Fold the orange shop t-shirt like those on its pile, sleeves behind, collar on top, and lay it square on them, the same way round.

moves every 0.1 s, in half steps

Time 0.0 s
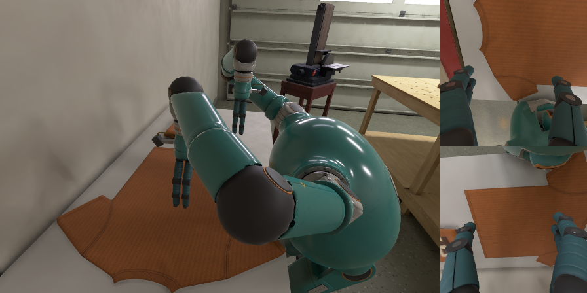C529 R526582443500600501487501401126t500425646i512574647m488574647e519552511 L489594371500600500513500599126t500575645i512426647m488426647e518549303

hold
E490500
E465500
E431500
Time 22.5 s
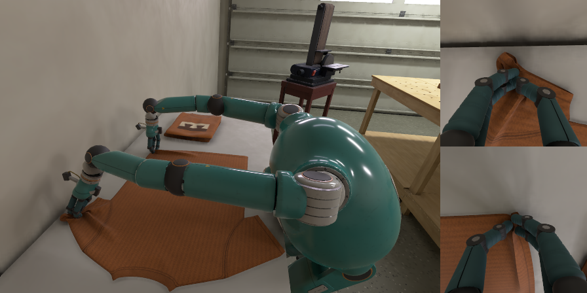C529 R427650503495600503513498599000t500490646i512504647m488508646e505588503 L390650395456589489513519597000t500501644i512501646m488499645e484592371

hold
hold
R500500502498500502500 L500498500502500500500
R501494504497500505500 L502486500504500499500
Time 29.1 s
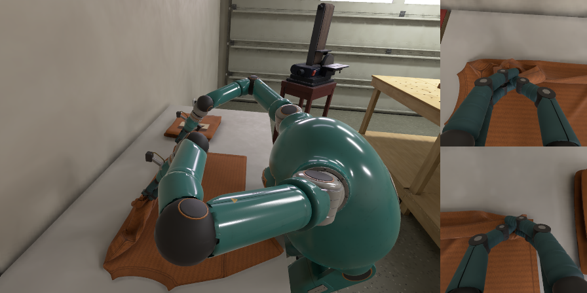C529 R461633498448585507513500599000t500496644i512494642m488508646e549574542 L456619388438578509514500599000t500501644i512500646m488500645e496569309

hold
L500500500
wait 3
R498500500 L496500501 B499500500
R496500501500500502500 L494500501 B498500500
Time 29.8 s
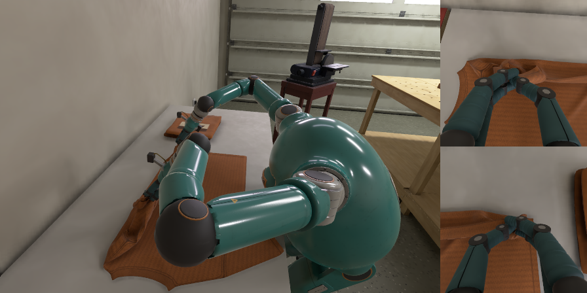C529 R462634498448585507513500599000t500496644i512494642m488508646e549574542 L457620388438578509514500599000t500501644i512500646m488500645e496569309

R494500501 L494500501 B496500500
R492500501 L492500501 B495500500
R490500501 L490500501 B494500500
R486500504 L488500502 B493500500
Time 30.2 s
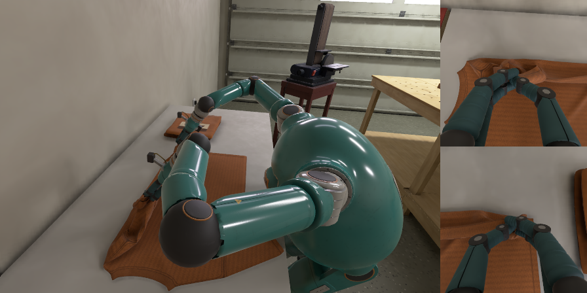C529 R462634498447584507513500599000t500496644i512494642m488508646e550574542 L457620388438578509513500599000t500501644i512500646m488500645e498569309

R484500504 L486500502 B493500500
R484500502e489498495 L484500502 B492500500
R482500503e487498494 L482500503 B491500500
R482498503e487500494 L482500503 B489500500
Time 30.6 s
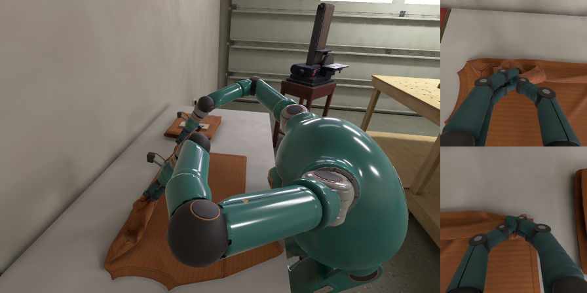C529 R462634498447584507513500599000t500496644i512494642m488508646e551574540 L457620388438578509514500599000t500501644i512500646m488500645e501569309

R480500503e487500494 L480500501 B488500500
R478498503e485504494 L478498503 B488500500
R474498504e485506494 L474500504 B488500500
R474500504e483504492 L472500504 B487500500
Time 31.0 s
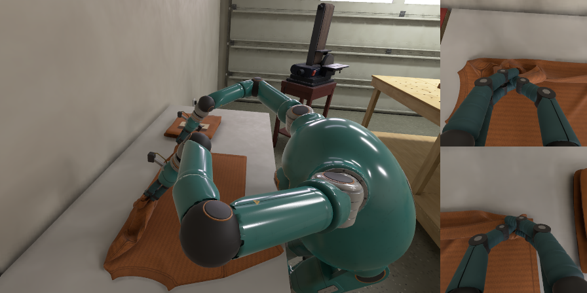C529 R462634498447584507513500599000t500496644i512494642m488508646e553575538 L458620388438578509514500599000t500501644i512500646m488500645e506570309

R474502504e483506492 L474502502 B486500500
R472498504e482500490 L474498504500500502500 B485500499
R472502504e480506491 L474502504 B484500499
R470498504e482504490 L470498504 B484500500
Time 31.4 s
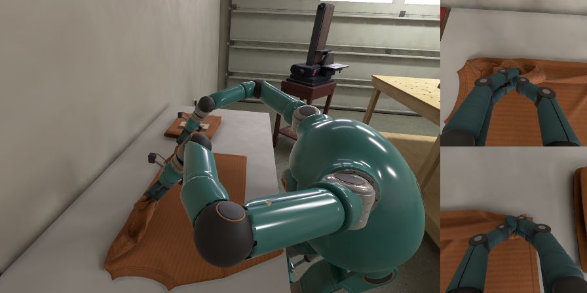C529 R463634498447585507513500599000t500496644i512494642m488508646e556576535 L458620388438578509514500599000t500501644i512500646m488500645e511571310

R471500506 L468498505 B484500500
R470498504 L468500505 B484500500
R468500505 L470500504 B483500500
R468500505 L468500505 B483500500
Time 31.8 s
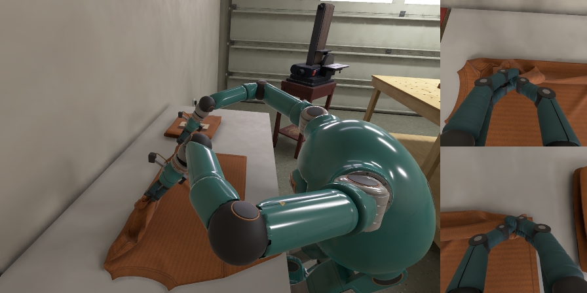C529 R463634498447585507513500599000t500496644i512494642m488508646e558577532 L458620388438578509514500599000t500501644i512500646m488500645e516572312

R470498504 L470500504 B483500500
R468500505 L468500505e494496515 B483500500
R468500505 L468500505 B483500500
R468500505 L468498503 B483500500
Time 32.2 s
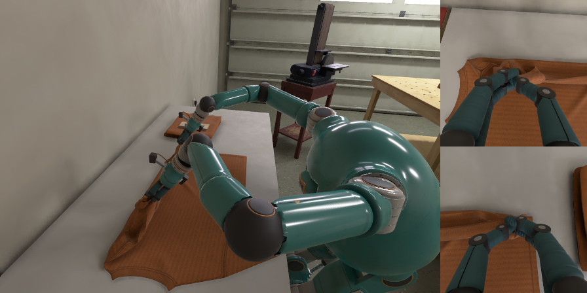C529 R464634498447585507513500599000t500496644i512494642m488508646e561579528 L459620388438578509514500599000t500501644i512500646m488500645e522571314

R468498505 L470500504 B484500500
R468500505 L468500505 B484500500
R468500505 L468500503 B484500500
R470500504 L470500504 B484500500
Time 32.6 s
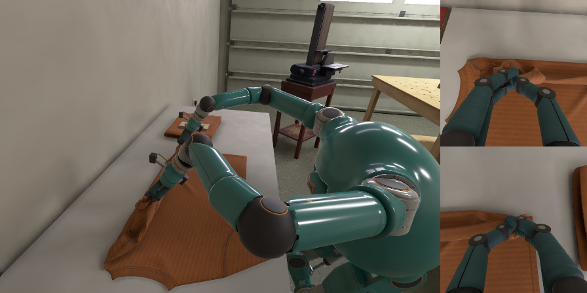C529 R464634498447585507513500599000t500496644i512494642m488508646e564580523 L459620388438578509514500599000t500501644i512500646m488500645e528573316

R472498504 L472500504 B484500499
R474500504 L474500504 B485500499
R475500506 L474500504 B486500500
R474500504 L474500504 B487500500
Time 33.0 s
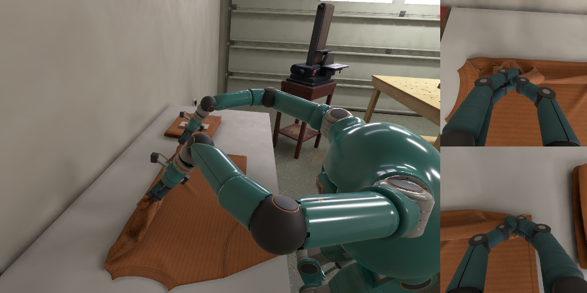C529 R465634498447585507514500599000t500496644i512494642m488508646e566581519 L460620389438578509514500599000t500501644i512500646m488500645e533574318

R474500504 L476500503 B487500500
R478500503 L478500503 B488500500
R480500503 L480500503 B489500500
R480500503 L480500503 B490500500
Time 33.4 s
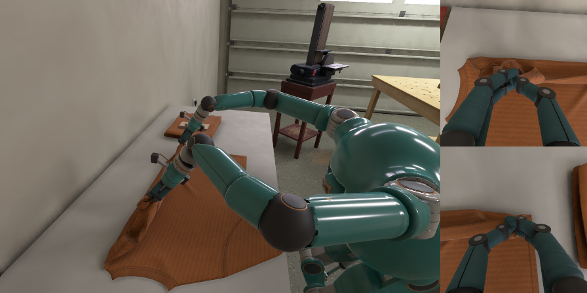C529 R465634498447584507513500599000t500496644i512494642m488508646e568582514 L460620388438578509514500599000t500501644i512500646m488500645e537574320

R482500503 L480500503 B490500500
R484500502 L484500502 B491500500
R486500504 L488498502 B492500500
R486500502 L488500502 B494500500
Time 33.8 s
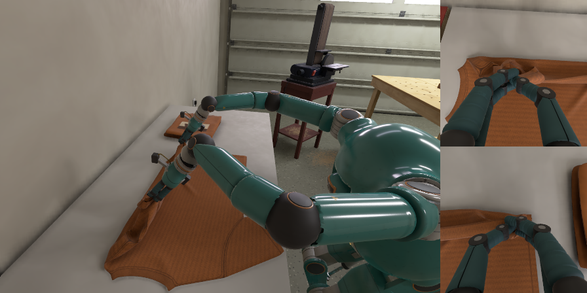C529 R465634498447584507513500599000t500496644i512494642m488508646e569583510 L460620388438578509514500599000t500501644i512500646m488500645e540575322

R488500502 L488500502 B495500500
R492500501 L490500501 B495500500
R494500501 L494500501 B496500500
R496500501 L498500500
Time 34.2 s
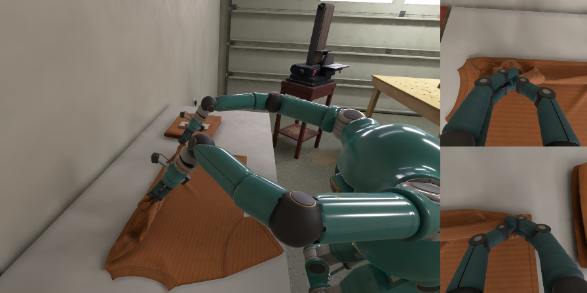C529 R465634498447584507513500599000t500496644i512494642m488508646e570584508 L460620388438578509514500599000t500501644i512500646m488500645e542575323

L496500499 B499500500
hold
L500500500
hold
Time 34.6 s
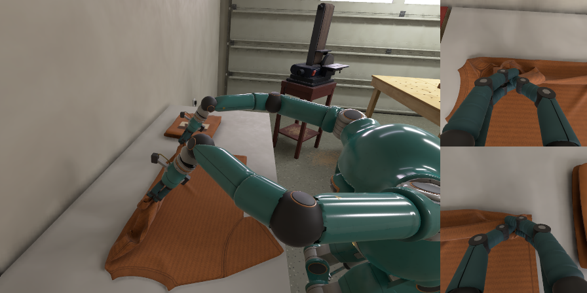C529 R465634498447584507513500599000t500496644i512494642m488508646e570584508 L460620388438578509514500599000t500501644i512500646m488500645e542575323

hold
hold
R494498501501500504500 L492496501500500502500
R490498501501500506500 L484494502501500504500
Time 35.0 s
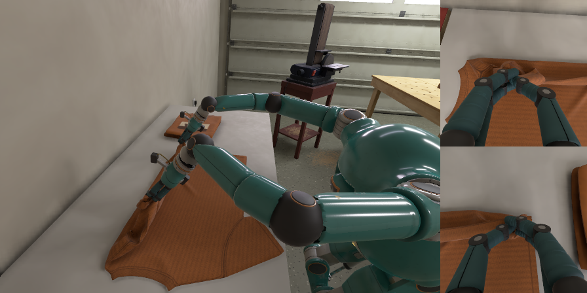C529 R465634498446584507513500599000t500496644i512494642m488508646e570584508 L459620388437577509514500599000t500501644i512500646m488500645e542576324

R486498502501500508500 L480492503501500506500
R484498502501500510500 L476492503501500508500
R482498505502500512500 L472490504501500510500
R480498505502500514500 L470490504501500510500
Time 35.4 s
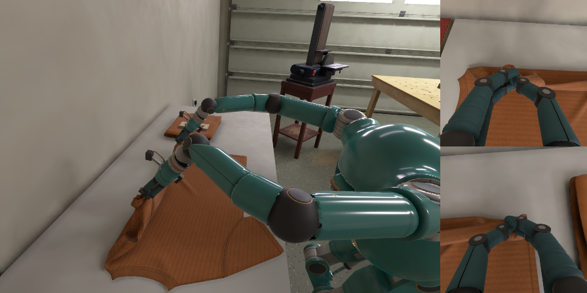C529 R460633499439579508514500599000t500496644i512494642m488508646e570585508 L453618389432573510514499599000t500501644i512500646m488500645e541576326

R479496505502500514500 L468488503501500510500
R476496503502500516500 L466488503502500512500
R476496503502500516500 L466488505502500512500
R476498503502500516500 L466488505500500512500
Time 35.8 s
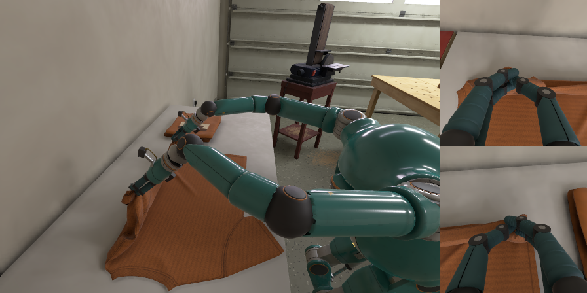C529 R455632500430571509514500599000t500496644i512494642m488508646e570586508 L446615390427567510514499599000t500501644i512500646m488500645e540577329

R477496505502500516500 L466486505500500512500
R477496505502500514500 L466486503502500512500
R479496505502500514500 L468488505501500510500
R478498503502500514500 L470490502501500510500
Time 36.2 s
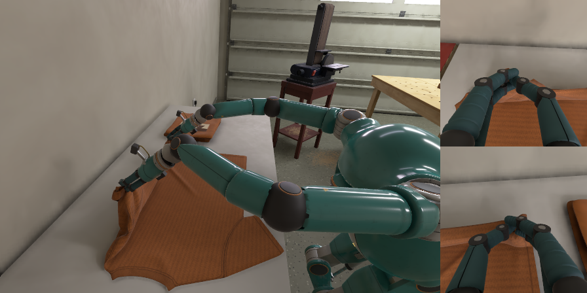C529 R451631501424564510514500599000t500496644i512494642m488508646e569588506 L439612391422562511514500599000t500501644i512500646m488500645e539578334

R480498503504500514500 L472490504501500510500
R484496502504500512500 L474492504501500508500
R486498504501500510500 L478492503501500506500
R488498504501500508500 L482492503501500506500
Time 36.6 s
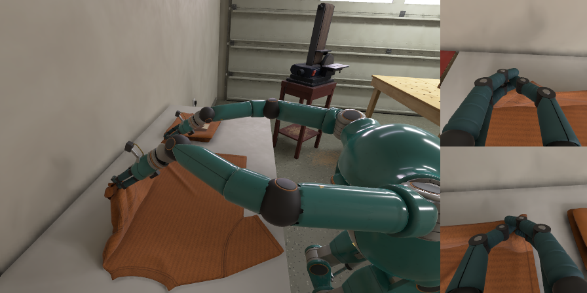C529 R446631501418557511514500599000t500496644i512494642m488508646e568590505 L433610392418557511514500599000t500501644i512500646m488500645e539579338

hold
R498500500 L498498500
hold
hold
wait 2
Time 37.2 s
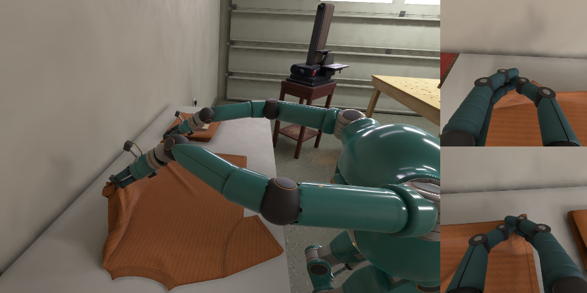C529 R446631502418556512514500599000t500496644i512494642m488508646e568591505 L432610392418556511514500599000t500501644i512500646m488500645e539579339

hold
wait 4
R502502500 L506508499
R506506499 L512514498500500502500
R508510499500500502500 L516518498
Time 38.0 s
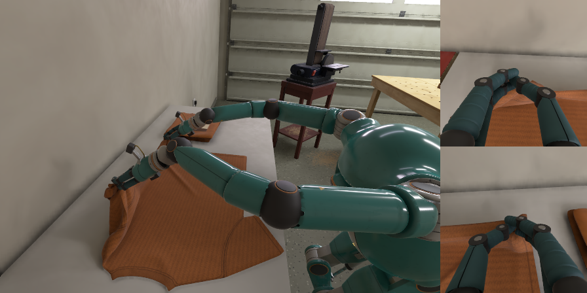C529 R446631501418556512514500599000t500496644i512494642m488508646e568591505 L434612391417555511514500599000t500501644i512500646m488500645e539580337

R508510499 L518518497
R508510501500500502500 L518522497500500502500
R510510499 L520524495
R512512498499500504500 L522526497
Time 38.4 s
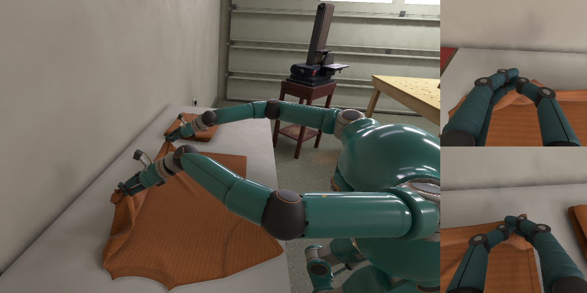C529 R448634501417554512514500599000t500496644i512494642m488508646e570592508 L438616391417554511514500599000t500501644i512500646m488500645e539582332

R512512498 L524526497500500502500
R512512500500498502500 L526528496
R512512498500498502500 L526526496500500502500
R514514498501500504500 L528528496500500502500
